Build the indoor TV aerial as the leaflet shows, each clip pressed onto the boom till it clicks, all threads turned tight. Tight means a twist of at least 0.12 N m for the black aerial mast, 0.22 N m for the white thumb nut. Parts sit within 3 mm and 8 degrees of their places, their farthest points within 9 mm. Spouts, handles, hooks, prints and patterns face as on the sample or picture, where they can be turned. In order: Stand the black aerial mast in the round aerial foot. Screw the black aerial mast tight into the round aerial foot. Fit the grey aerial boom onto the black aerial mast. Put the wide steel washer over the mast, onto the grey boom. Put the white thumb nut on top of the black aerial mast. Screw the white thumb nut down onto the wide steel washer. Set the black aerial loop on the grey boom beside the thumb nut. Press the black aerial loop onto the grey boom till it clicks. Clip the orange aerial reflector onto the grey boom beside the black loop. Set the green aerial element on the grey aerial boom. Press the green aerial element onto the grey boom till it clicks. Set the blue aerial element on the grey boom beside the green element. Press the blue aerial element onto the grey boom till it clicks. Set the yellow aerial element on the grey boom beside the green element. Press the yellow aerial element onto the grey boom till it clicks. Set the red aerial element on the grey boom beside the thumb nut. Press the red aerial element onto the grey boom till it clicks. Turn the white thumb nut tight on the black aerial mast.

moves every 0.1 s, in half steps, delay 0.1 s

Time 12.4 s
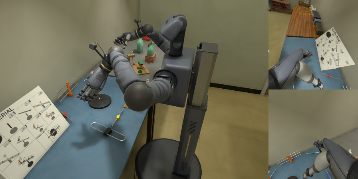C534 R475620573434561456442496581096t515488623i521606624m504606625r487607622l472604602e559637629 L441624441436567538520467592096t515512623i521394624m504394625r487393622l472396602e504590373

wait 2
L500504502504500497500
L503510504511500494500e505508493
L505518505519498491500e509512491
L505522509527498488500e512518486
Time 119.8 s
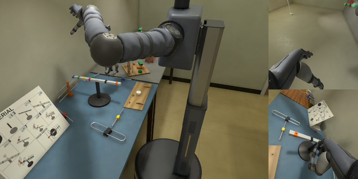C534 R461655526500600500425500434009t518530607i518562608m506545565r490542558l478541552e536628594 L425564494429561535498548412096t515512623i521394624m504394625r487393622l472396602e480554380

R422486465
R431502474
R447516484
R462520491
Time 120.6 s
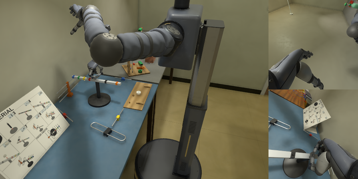C534 R439655517500600500425500434009t518530607i518562608m506545565r490542558l478541552e519624580 L425564494429561535498548412096t515512623i521394624m504394625r487393622l472396602e480554380

hold
R498504498
R498508498
R498512498
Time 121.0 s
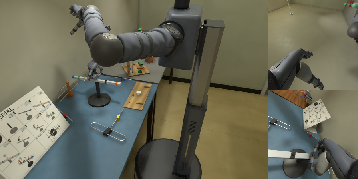C534 R439655517500600500425500434009t518530607i518562608m506545565r490542558l478541552e519624580 L425564494429561535498548412096t515512623i521394624m504394625r487393622l472396602e480554380

R500512498
R500512500
R500514500
hold
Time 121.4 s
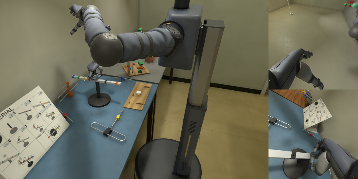C534 R439658517500600500425500434009t518530607i518562608m506545565r490542558l478541552e519625579 L425564494429561535498548412096t515512623i521394624m504394625r487393622l472396602e480554380

hold
hold
hold
hold
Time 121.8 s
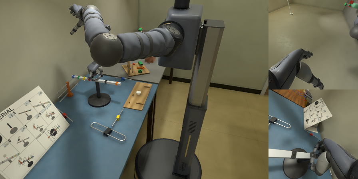C534 R439659517500600500425500434009t518530607i518562608m506545565r490542558l478541552e519625579 L425564494429561535498548412096t515512623i521394624m504394625r487393622l472396602e480554380

Rt500501499i500498499
R500502500t501500500i500499500
Rt500498500i500502500
Rt500497500i500503500
Rt499495500i499506500
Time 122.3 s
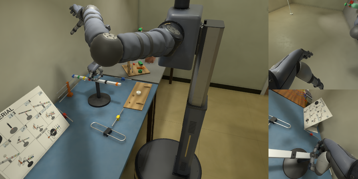C534 R439659517500600500425500434010t518529607i518563608m506545565r490542558l478541552e519625579 L425564494429561535498548412096t515512623i521394624m504394625r487393622l472396602e480554380

R502498500t499493500i499509500m500499505r500498503l500500502
R502484500t499495500m500500506r501497504l500498505
R500470502m500500506r500499506
R500458502i499501499m500500505l500500503
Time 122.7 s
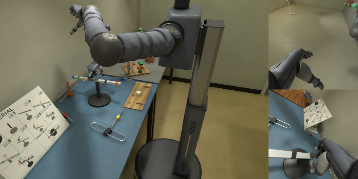C534 R439657517500600500425500434021t517522607i517572608m506544569r490539561l478540555e519625579 L425564494429561535498548412096t515512623i521394624m504394625r487393622l472396602e480554380

R500452500m500499504r500501503l501500502
R500446500r500500502
R500448500r500500502l501499502
R500454500
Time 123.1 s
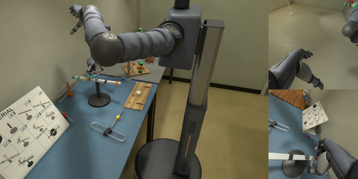C534 R439647517500600500425500434021t517522607i517572607m506543574r490540565l479540558e517622580 L425564494429561535498548412096t515512623i521394624m504394625r487393622l472396602e480554380

R500464500
R500480500
hold
hold
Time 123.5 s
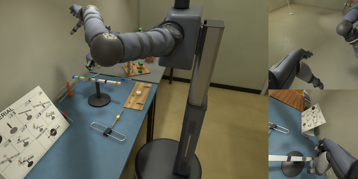C534 R439640517500600500425500434021t517522607i517572607m506543574r490540566l479539559e514619581 L425564494429561535498548412096t515512623i521394624m504394625r487393622l472396602e480554380

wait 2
Rt500500501i500501503m500500501
R500500500t501495508i500508511m499501512
Rt502483516i501520517m499515535
Rt500473515i505528513m499537547
Rt499472508i507523506m501558538
Rt497483501i503510501m501544517
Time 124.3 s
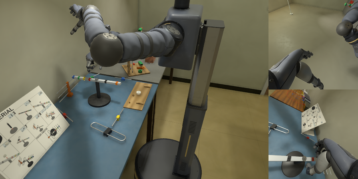C534 R439640517500600500425500434052t519506622i518592624m505555608r490540566l479539559e514619581 L425564494429561535498548412096t515512623i521394624m504394625r487393622l472396602e480554380

Ri503505499m501528502
Rt498497499m501512499
hold
Ri501501500
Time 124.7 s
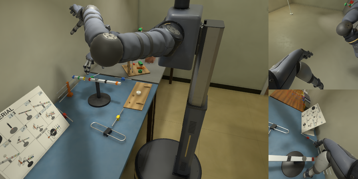C534 R439640517500600500425500434096t516489623i523605624m506603625r490540566l479539559e514619581 L425564494429561535498548412096t515512623i521394624m504394625r487393622l472396602e480554380

Rm500501500
hold
hold
hold
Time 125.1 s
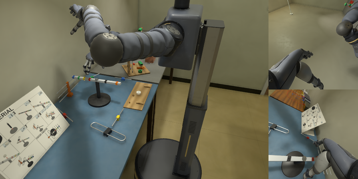C534 R439640517500600500425500434096t515488623i524606624m507606625r490540566l479539559e514619581 L425564494429561535498548412096t515512623i521394624m504394625r487393622l472396602e480554380

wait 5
R527502506500490500500t500511501i500494501m500494500
R555506514500480500500t500517501i500488501m500488500
R578510523500472500500t500516501i500487501m500488500
R591514527500466500500t500514500i500488500m500488500
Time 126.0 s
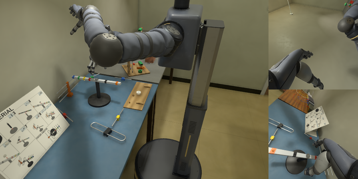C534 R446641519500600500432500427082t515500624i524597626m507598625r490540566l479539559e517620584 L425565494429561536498548412096t515512623i521394624m504394625r487393622l472396602e480554380

R597520528500464500500t500514500i500488500m500488500
R597528526500464498500t500507500i500489500m500488500
R593536525500464498500t500506500i500489500m500488500
R588544523500464498500t500503500i500495500m500495500
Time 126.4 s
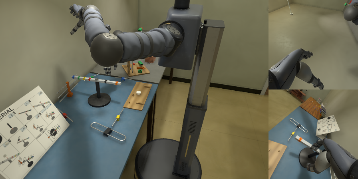C534 R467646524500600500453500412054t515514624i524582626m506583625r490540566l479539559e531623595 L425564494429561536498548412096t515512623i521394624m504394625r487393622l472396602e480554380

R586552521500464498500i500496500m500495500
R584558520500462498500t500501500m500499500
R581562516500462498500t500505500i500496500m500496500r500500498l500500498
R577564515500464500500t500501500i500499500m500499500r500500501l500500501
